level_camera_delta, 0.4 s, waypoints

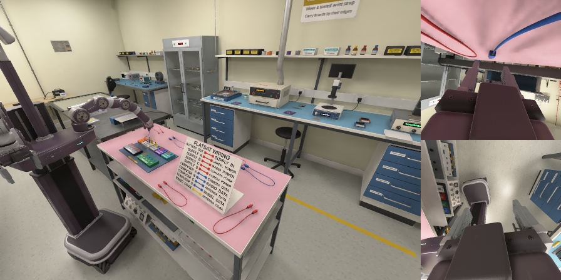R -845 475 622, 0 100 0, -36 0 -93, 94. L -669 724 1667, -35 58 74, -91 -1 -42, 52. Base. Camera 773, -2 47 88, 100 3 0

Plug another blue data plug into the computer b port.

R500500500 L495528514500506500474 B500500500
